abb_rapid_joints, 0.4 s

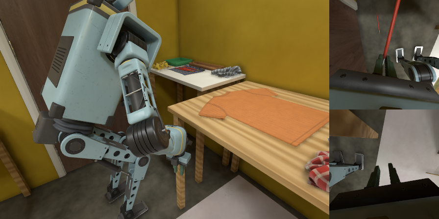R joints -1 48 -20 110 27 -59 13, 194 -366 461, 1 1 -100, 34 -94 0, 24. L joints 11 33 -19 119 21 -86 11, 266 281 521, -1 0 -100, -33 -94 0, 8. Torso joints 321. Base. Camera -227 -842 1127, 54 72 -44, 78 -62 -6
T_ROB_R: MoveAbsJ [-1.4,47.9,-19.8,109.8,26.5,-58.8,12.9], vmax, fine, tool0;
T_ROB_R: g_MoveTo 24.3;
T_ROB_L: MoveAbsJ [11.3,33.3,-19.4,119.0,21.5,-86.2,11.2], vmax, fine, tool0;
T_ROB_L: g_MoveTo 8.3;
Set_torso [321.3];
Set_base [0.0,0.0,0.0];

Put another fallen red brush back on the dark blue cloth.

T_ROB_R: MoveAbsJ [-1.4,48.0,-19.7,110.0,26.6,-58.9,12.9], vmax, fine, tool0;
T_ROB_L: MoveAbsJ [13.9,33.6,-20.7,119.5,22.3,-88.4,9.3], vmax, fine, tool0;
T_ROB_L: g_MoveTo 6.5;
Set_base [-0.1,0.0,0.0];
